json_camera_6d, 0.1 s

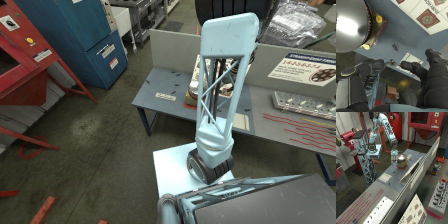R 391 -141 790, 5 54 84, 98 -20 6, 38, tips 0 -30 158, 30 95 176, 0 31 160, -30 94 176. Base. Camera 1615, 0 -55 -83
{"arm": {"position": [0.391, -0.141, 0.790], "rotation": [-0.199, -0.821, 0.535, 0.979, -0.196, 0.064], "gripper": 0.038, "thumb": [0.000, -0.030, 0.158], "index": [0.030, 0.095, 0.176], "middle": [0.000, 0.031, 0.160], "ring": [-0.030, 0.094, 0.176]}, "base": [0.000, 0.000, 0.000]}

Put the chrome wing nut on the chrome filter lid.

{"arm": {"position": [0.342, -0.172, 0.783], "rotation": [-0.267, -0.803, 0.534, 0.962, -0.251, 0.103], "gripper": 0.023, "thumb": [0.000, -0.024, 0.155], "index": [0.030, 0.095, 0.176], "middle": [0.000, 0.021, 0.157], "ring": [-0.030, 0.094, 0.176]}, "base": [0.000, 0.000, 0.000]}
